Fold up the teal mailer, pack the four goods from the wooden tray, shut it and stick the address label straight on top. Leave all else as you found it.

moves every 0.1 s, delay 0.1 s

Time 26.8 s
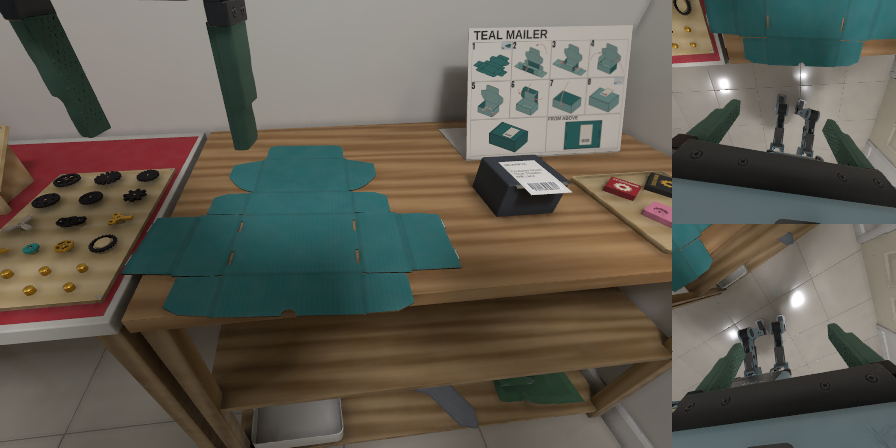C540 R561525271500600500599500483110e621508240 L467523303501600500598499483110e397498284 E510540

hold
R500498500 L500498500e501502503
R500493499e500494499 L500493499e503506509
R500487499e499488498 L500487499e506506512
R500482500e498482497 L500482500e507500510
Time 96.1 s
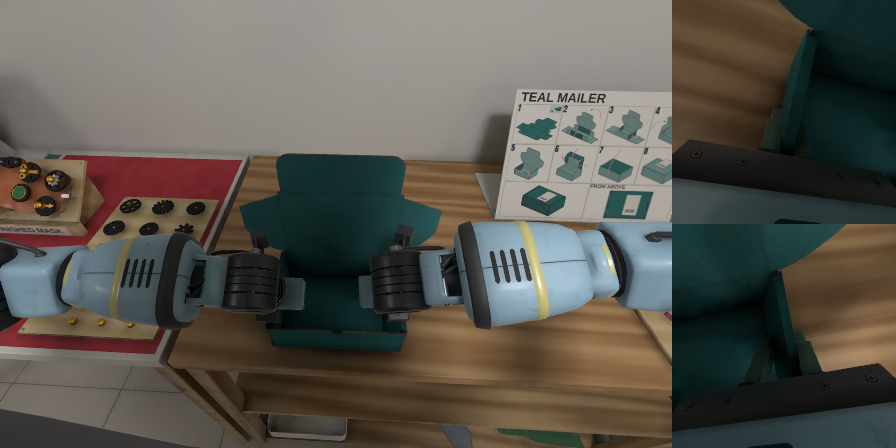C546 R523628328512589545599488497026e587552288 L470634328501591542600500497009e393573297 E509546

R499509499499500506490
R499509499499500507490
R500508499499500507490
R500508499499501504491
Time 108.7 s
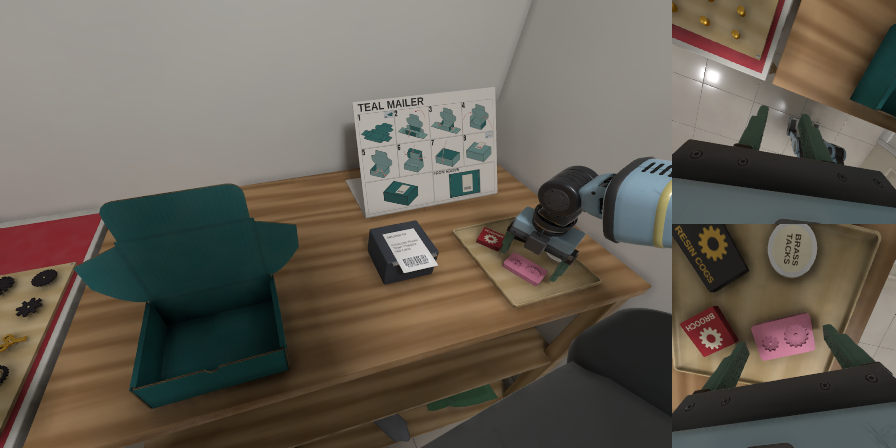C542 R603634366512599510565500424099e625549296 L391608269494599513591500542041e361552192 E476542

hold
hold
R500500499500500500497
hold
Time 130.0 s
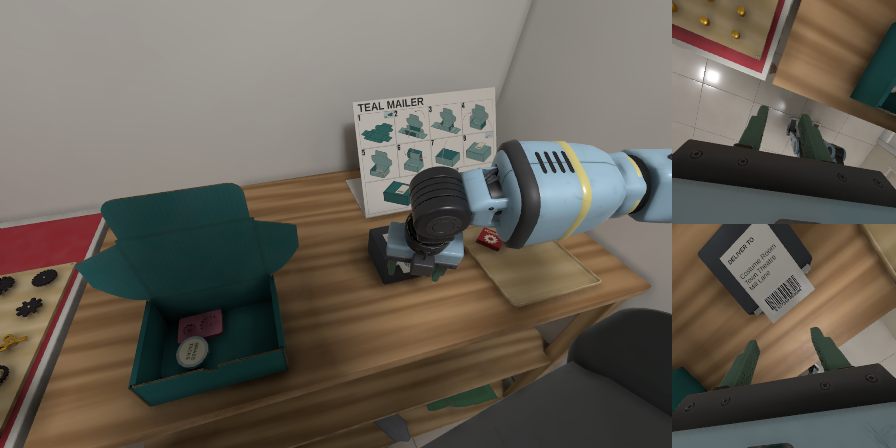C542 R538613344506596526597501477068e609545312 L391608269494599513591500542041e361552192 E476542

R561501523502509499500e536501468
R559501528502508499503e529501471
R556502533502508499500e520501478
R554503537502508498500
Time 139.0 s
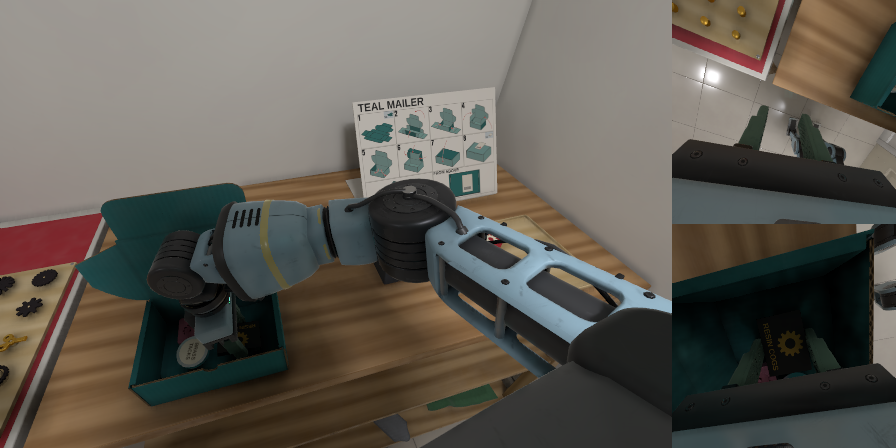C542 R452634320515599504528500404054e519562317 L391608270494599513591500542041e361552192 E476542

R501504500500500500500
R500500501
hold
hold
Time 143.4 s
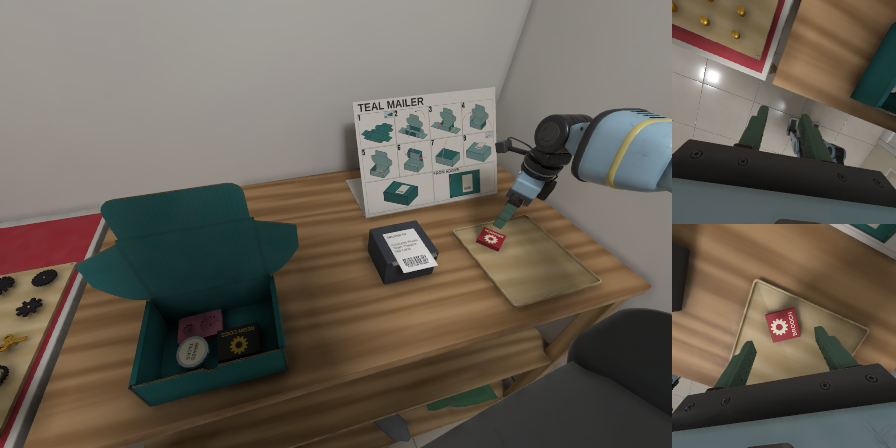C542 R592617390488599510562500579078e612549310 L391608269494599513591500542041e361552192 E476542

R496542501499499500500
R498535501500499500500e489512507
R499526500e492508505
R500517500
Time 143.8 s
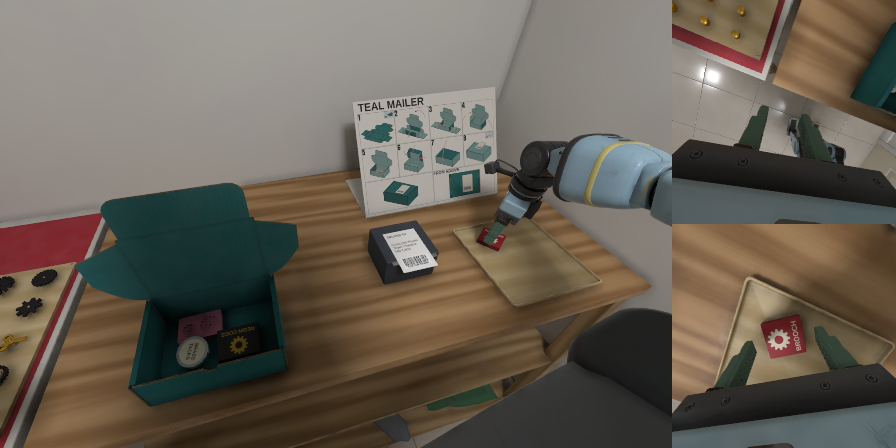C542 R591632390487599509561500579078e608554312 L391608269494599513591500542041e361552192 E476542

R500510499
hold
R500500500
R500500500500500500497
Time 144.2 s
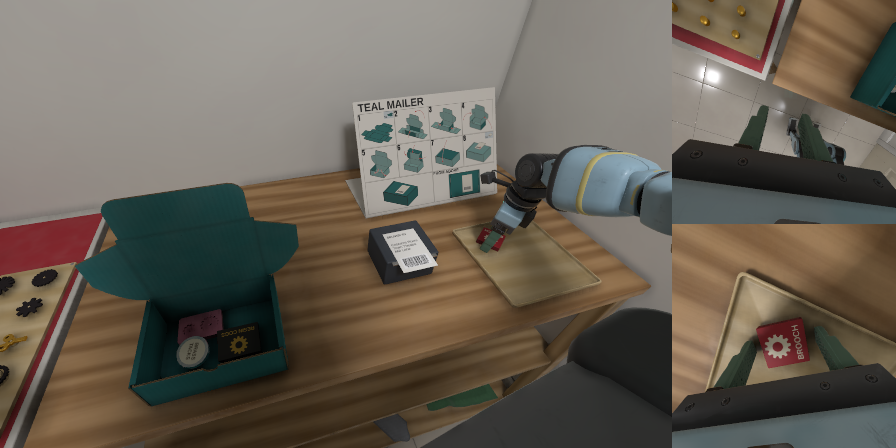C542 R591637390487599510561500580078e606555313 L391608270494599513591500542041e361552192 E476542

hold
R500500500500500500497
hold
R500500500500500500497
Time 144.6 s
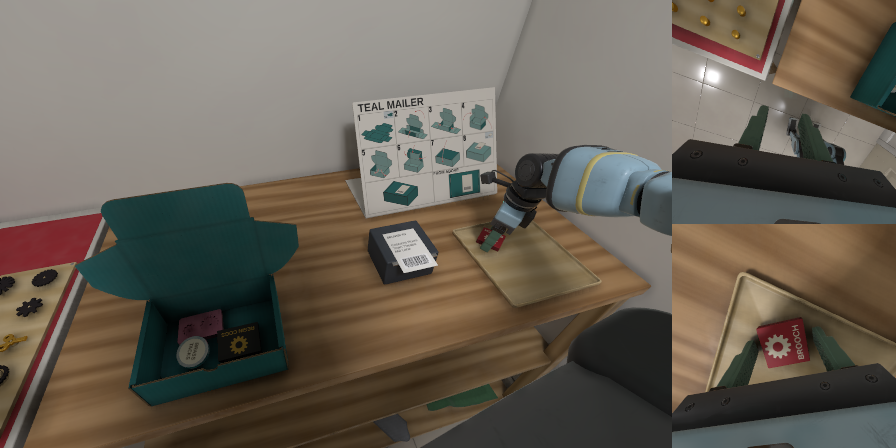C542 R591637390487599510561500580073e606555313 L391608270494599513591500542041e361552192 E476542

hold
R500500500500500500497
hold
R500500500500500500497
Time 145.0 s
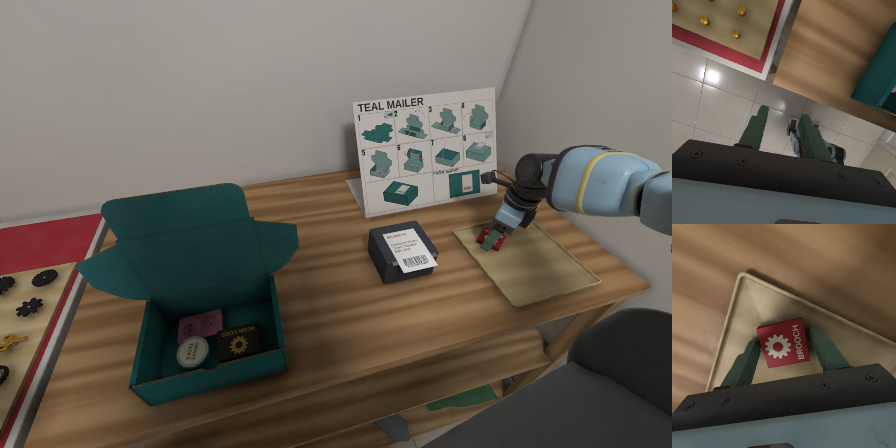C542 R591637390487599509561500580067e606555313 L391608270494599513591500542041e361552192 E476542

hold
R500500500500500500497
hold
R500500500500500500497
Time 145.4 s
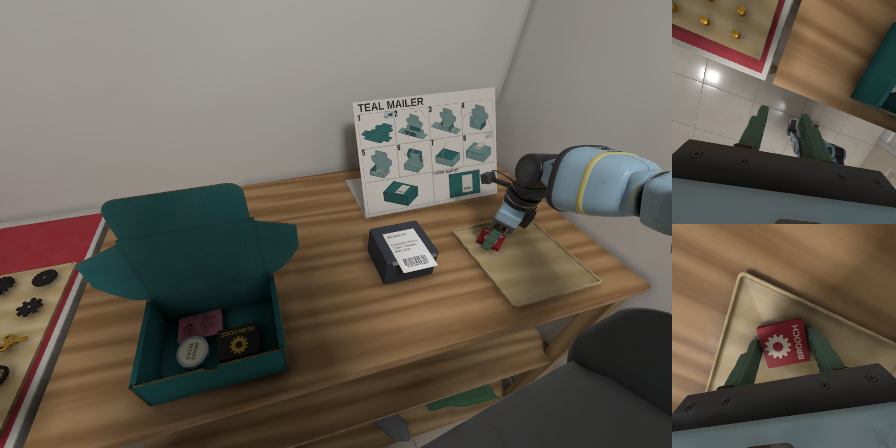C542 R591637390487599509561500580061e606555313 L391608270494599513591500542041e361552192 E476542

hold
R500500500500500500497
hold
R500500501500500500497
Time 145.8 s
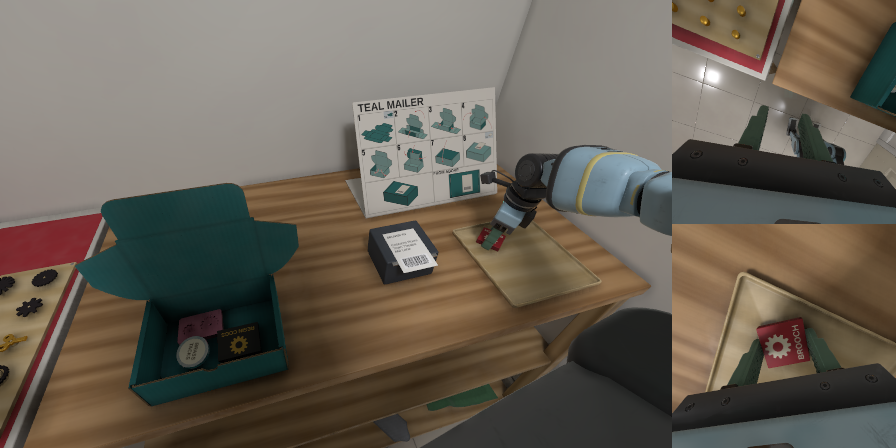C542 R591637390487599509561500580055e606555313 L391608270494599513591500542041e361552192 E476542

hold
R500500500
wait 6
R501499499
hold
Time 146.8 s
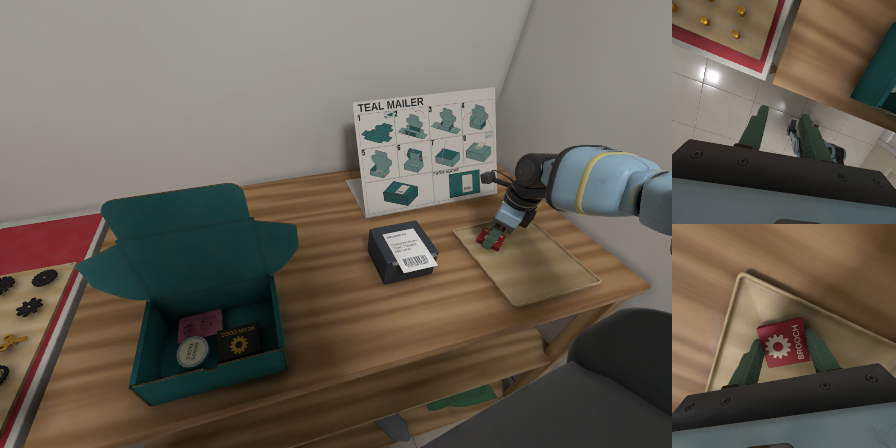C542 R591637390487599509561500580054e606555313 L391608270494599513591500542041e361552192 E476542

R500500500
hold
R499497500
R500482500
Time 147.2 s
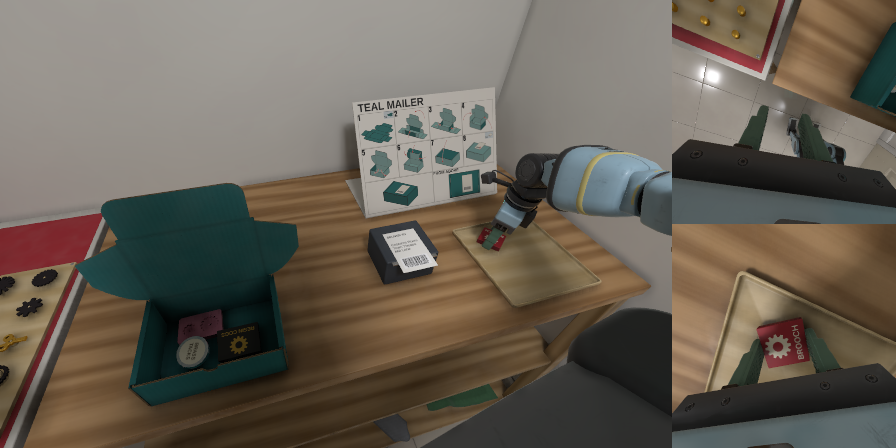C542 R591637390487599509561500580054e606555313 L391608270494599513591500542041e361552192 E476542

R499466499
R491461491500501500500
R482467480500503500500
R472477469500505500500
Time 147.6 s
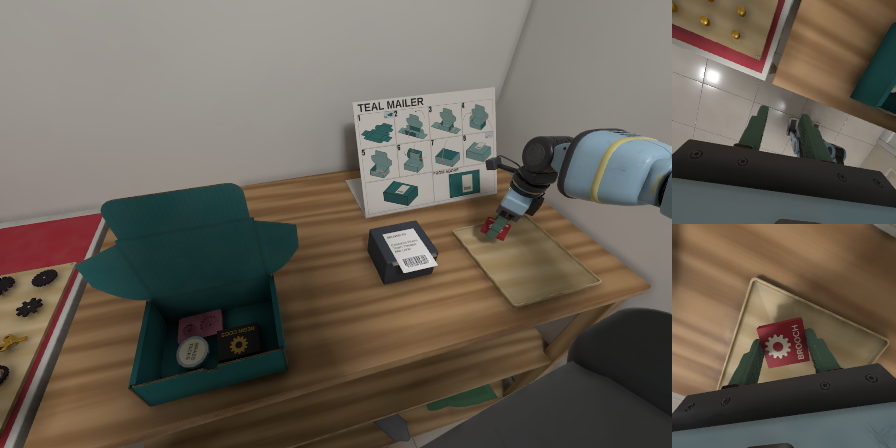C542 R590625389487599510561500579054e611550310 L391608270494599513591500542041e361552192 E476542

R464486462500506500500
R458490456499506500500
R456491454499506501500e513494486
R455491453500506501500e509494490
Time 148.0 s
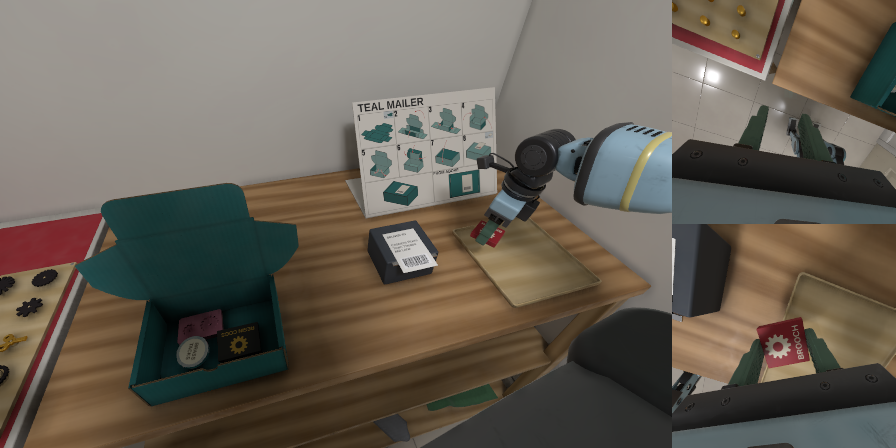C542 R576618373489599511567499574054e620547302 L391608270494599513591500542041e361552192 E476542

R454491453500507501500
R451492457499507501500
R447494461499507500500
R442497469499507500500
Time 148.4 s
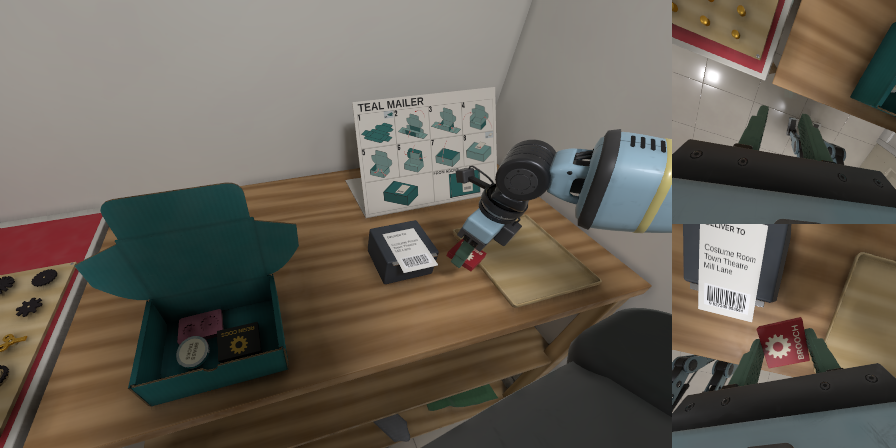C542 R557613353489599512574500567054e622545299 L391608269494599513591500542041e361552193 E476542

R439499477499508500500e467497533
R437500483499508501500
R436499486500508501500
R436500489500508501500
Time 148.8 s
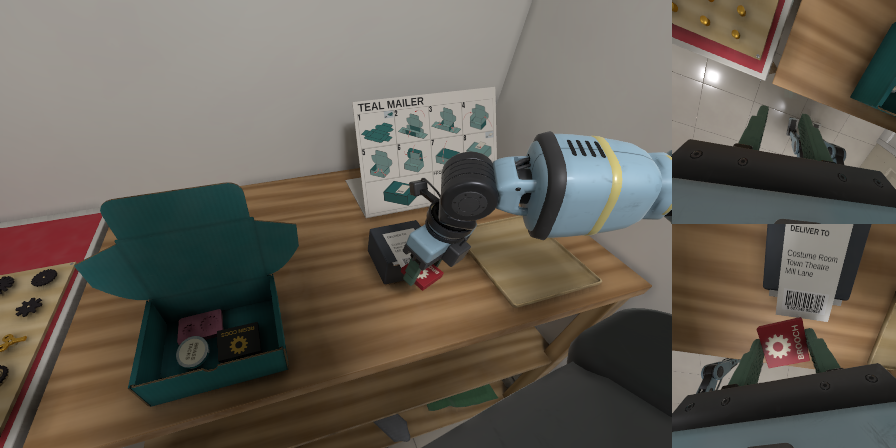C542 R531612342491599513581500558054e609544312 L391608269494599513591500542041e361552192 E476542

R435500492500508500500e440499531
R435500493500508500500e437499526
R434500493500508501500e436500520
R435501493500508501500e436503515
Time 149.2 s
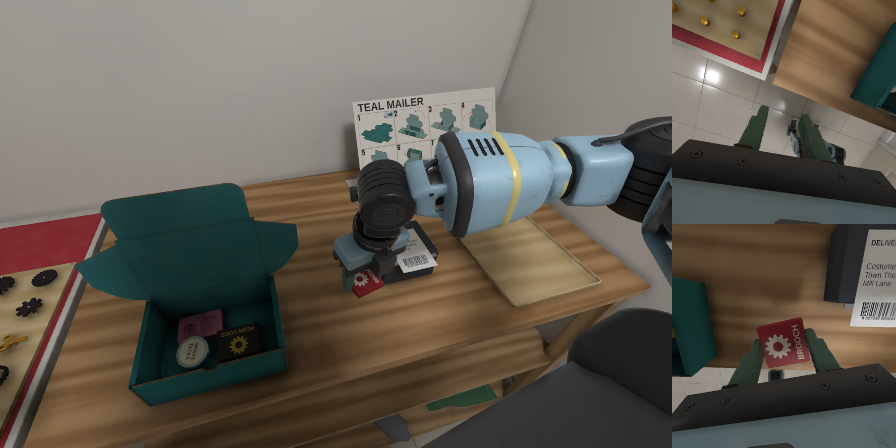C542 R504613338493599514588499548054e584545325 L391608270494599513591500542041e361552192 E476542

R436499494500508500500e435503509
R436499494500508500500e434503503
R434499493500508501500e434502497
R435501493500508501500e435505492
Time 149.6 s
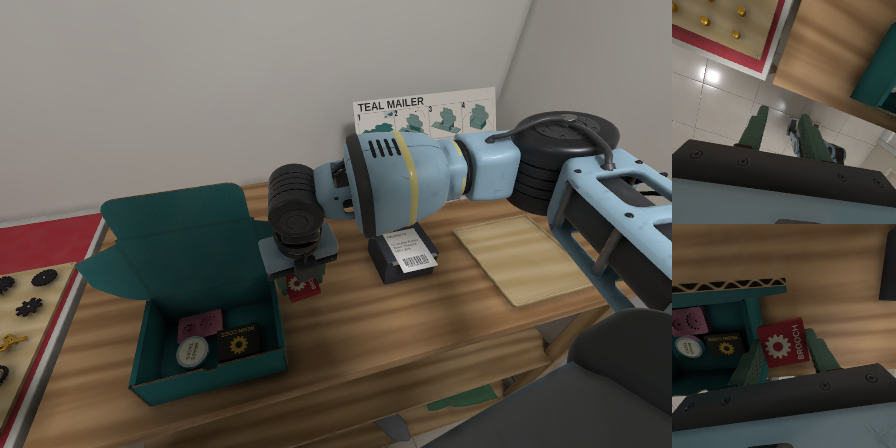C542 R476612335495599515593500537054e556546329 L391608270494599513591500542041e361552192 E476542

R437500494500507500500e437505486
R458500495500505500500e457503488
R483500498
hold
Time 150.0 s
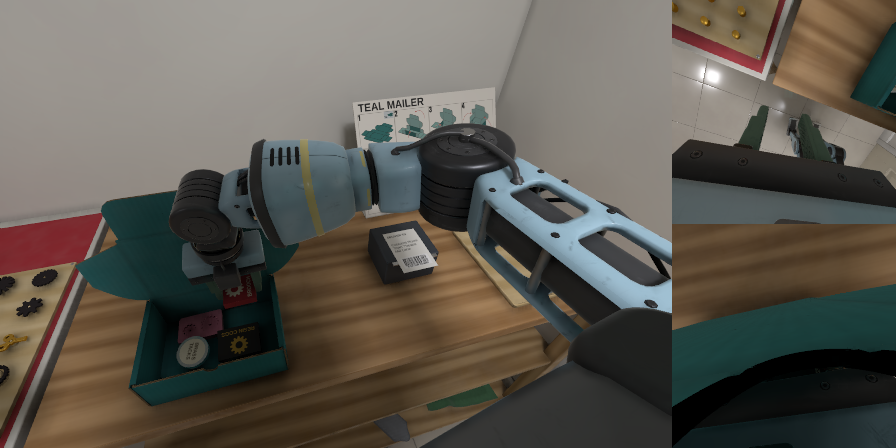C542 R452613331496599514596500527054e531548324 L391608270494599513591500542041e361552193 E476542

hold
hold
hold
R498520506
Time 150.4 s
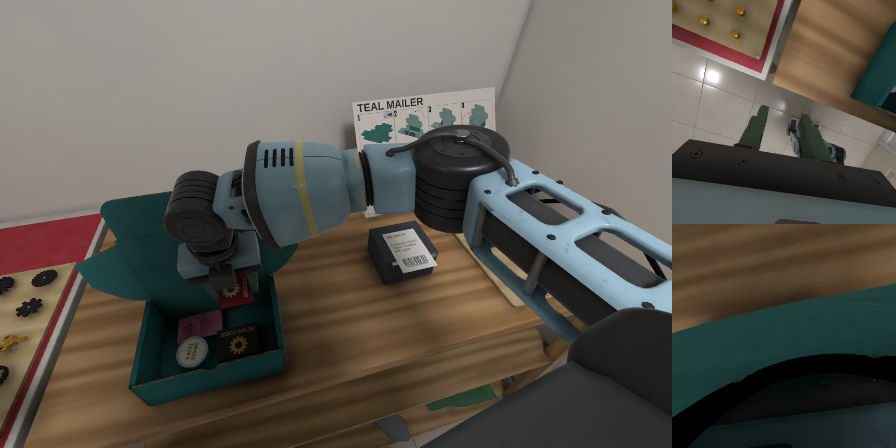C542 R451613332496599515596500527054e530548324 L391608270494599513591500542041e361552192 E476542

R497539512501499500500
R498549509
R499543504
R501534501e496516496
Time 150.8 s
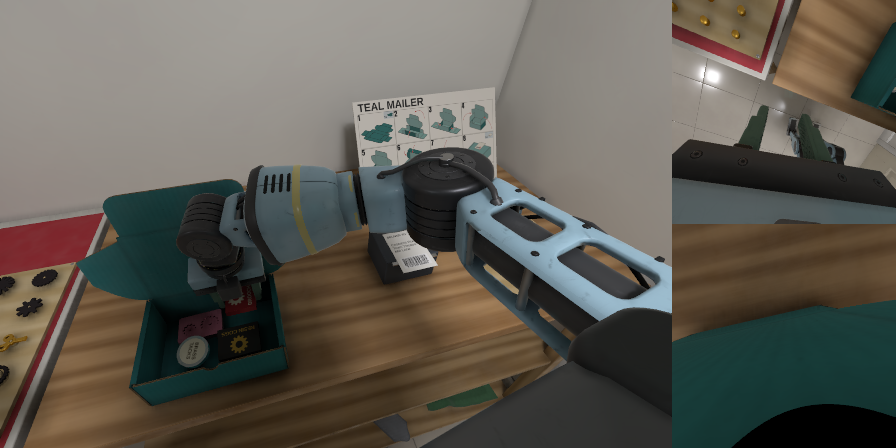C542 R450626335496599515596500528054e528555322 L391608269494599513591500542041e361552192 E476542

R500522501500500500509
R500511500
hold
hold
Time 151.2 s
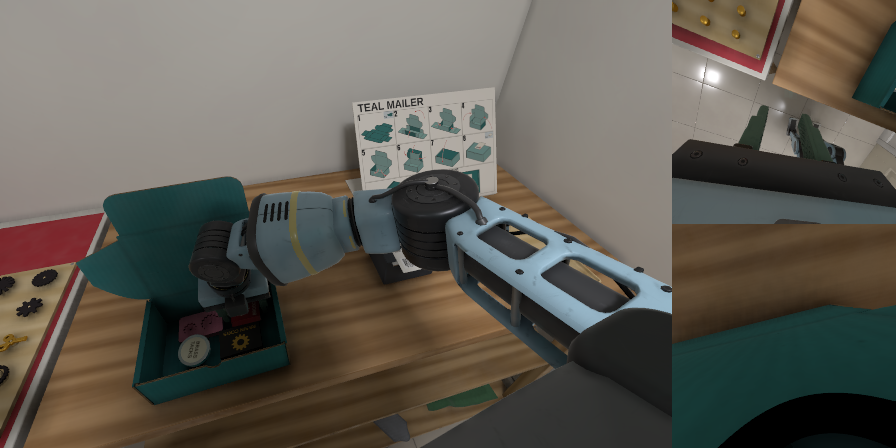C542 R450636335496599515596500528063e527561321 L391608270494599513591500542041e361552193 E476542

hold
hold
R500481500
R500461498500500501497
R503450488501500501500e511471509
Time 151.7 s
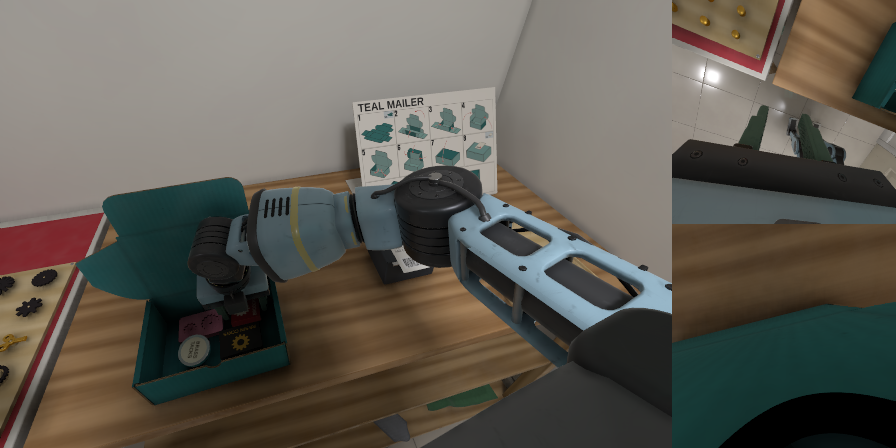C542 R450631335496599516596500527063e527559321 L391608269494599513591500542041e361552192 E476542

R509450476502500500500e513469508
R513453464503500501497e515470507
R514459459503500501500
R511478471502500500497
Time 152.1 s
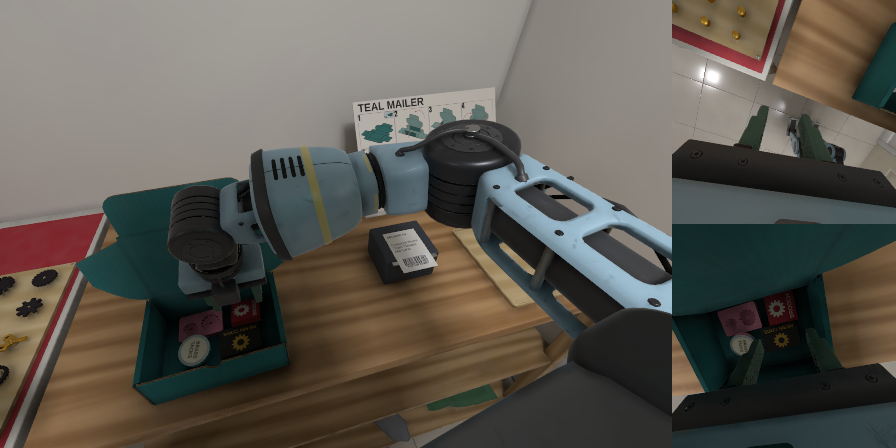C542 R454611324494598519596501528057e533547325 L391608269494599513591500542041e361552192 E476542

hold
R500500499499500500497
R500500500499500500500
R500500500500500500497
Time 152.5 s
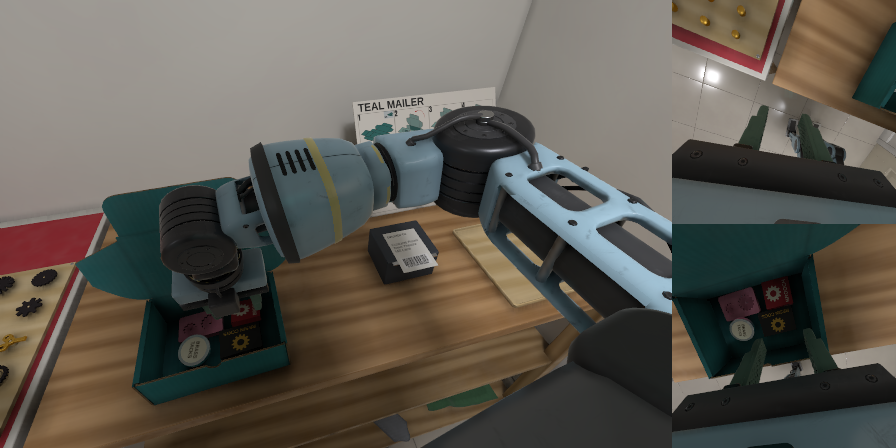C542 R456607319494598520596501528051e535543325 L391608269494599513591500542041e361552192 E476542

hold
R500500500500500500497 B500501499
B496505493
B490513483
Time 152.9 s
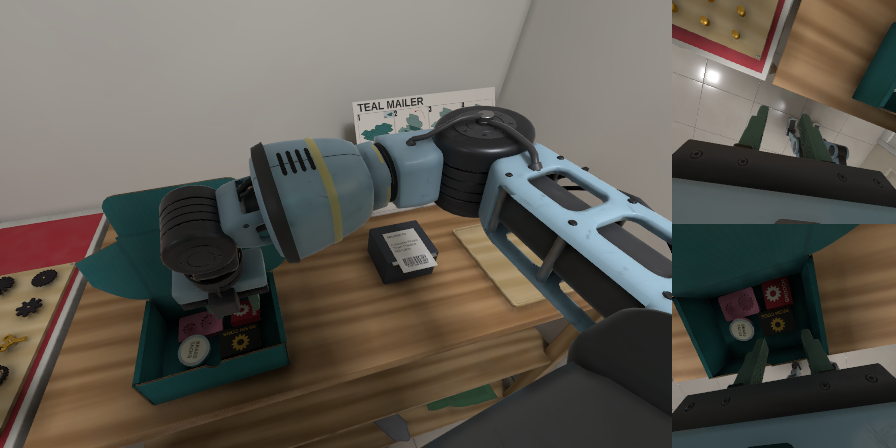C542 R456607319494598520596500528045e535543326 L391608269494599513591500542041e361552192 E476542

B484521473
B479527466
B478528464
B481525468
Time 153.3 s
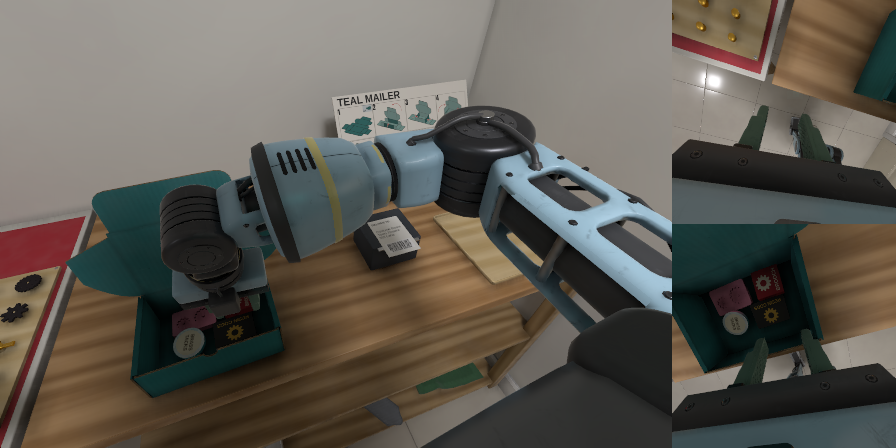C542 R456607319494598520596500528045e534543328 L391608269494599513591500542041e362552192 E476542

B486518477
B493509488
hold
R501501502
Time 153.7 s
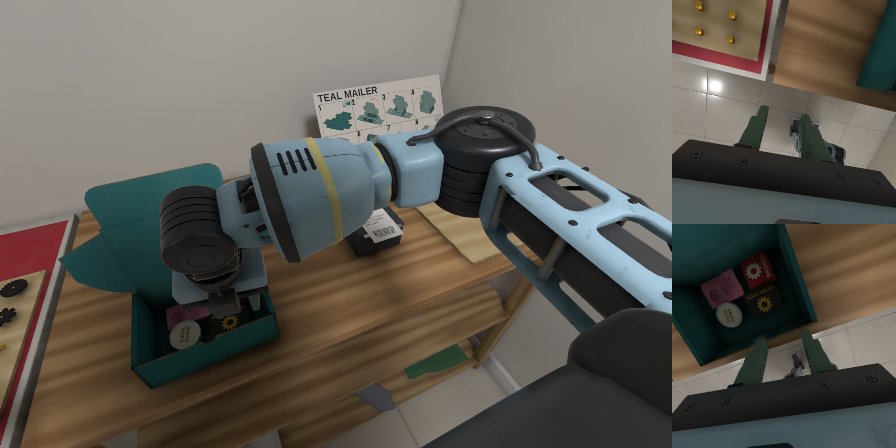C542 R457607319494598520596500528045e535543326 L391608270494599513591500542041e361552193 E476542

hold
hold
hold
hold
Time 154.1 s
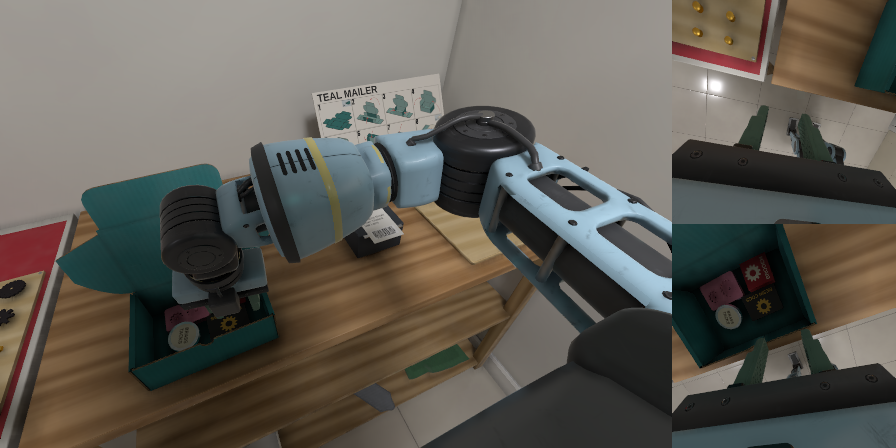C542 R456607319494598520596500528045e535543326 L391608269494599513591500542041e361552192 E476542

hold
E505500
E524499
E555497
E584494
